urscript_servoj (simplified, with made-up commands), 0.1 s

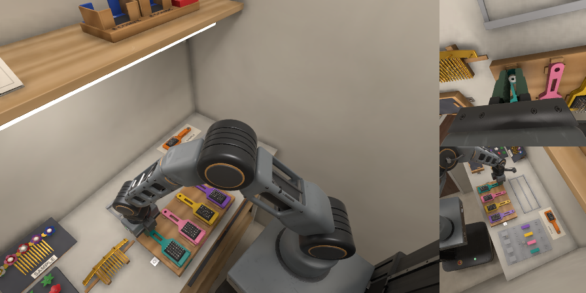R joints -34 41 97 0 41 24, 461 275 56, 1 1 -100, 17 -98 -1, 14. Torso joints 493. Base. Camera 89 321 759, 47 -49 -73, -71 -70 1
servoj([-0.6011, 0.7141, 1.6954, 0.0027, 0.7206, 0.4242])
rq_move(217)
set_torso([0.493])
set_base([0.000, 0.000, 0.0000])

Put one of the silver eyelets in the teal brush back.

servoj([-0.6011, 0.7214, 1.6937, 0.0029, 0.7155, 0.4240])
rq_move(255)
